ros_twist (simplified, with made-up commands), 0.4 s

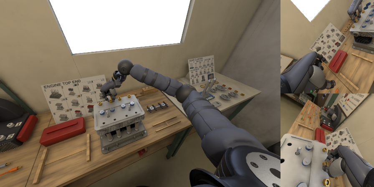R 565 -33 252, -1 0 -100, 44 90 0, 2, tips 15 35 124, 16 59 125, 7 44 65, -9 40 58, -21 40 52. L 470 371 351, -1 0 -100, -91 42 1, 43, tips 15 -7 125, 15 -87 126, 6 -43 74, -10 -40 66, -22 -39 60. Base. Head -23 39. Camera 129 -34 624, 72 -31 -63, -39 -92 0

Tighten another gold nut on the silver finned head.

right_twist: {linear: {x: 0.000, y: -0.001, z: 0.001}, angular: {x: 0.00, y: -0.01, z: -0.48}}
right_gripper: {position: 0.000}
right_thumb: {thumb_x: 0.000, thumb_y: 0.000, thumb_z: 0.000}
right_index: {index_x: 0.000, index_y: 0.000, index_z: 0.000}
right_middle: {middle_x: 0.000, middle_y: 0.003, middle_z: -0.004}
right_ring: {ring_x: -0.001, ring_y: 0.003, ring_z: -0.003}
right_little: {little_x: 0.000, little_y: 0.000, little_z: 0.000}
left_twist: {linear: {x: 0.000, y: 0.000, z: 0.000}, angular: {x: 0.00, y: 0.00, z: 0.00}}
left_gripper: {position: 0.042}
left_thumb: {thumb_x: 0.000, thumb_y: 0.000, thumb_z: 0.000}
left_index: {index_x: 0.000, index_y: 0.000, index_z: 0.000}
left_middle: {middle_x: 0.000, middle_y: 0.000, middle_z: 0.000}
left_ring: {ring_x: 0.000, ring_y: 0.000, ring_z: 0.000}
left_little: {little_x: 0.000, little_y: 0.000, little_z: 0.000}
cmd_vel: {linear: {x: 0.000, y: 0.000}, angular: {z: 0.000}}
head: {pan: 0.00, tilt: 0.00}
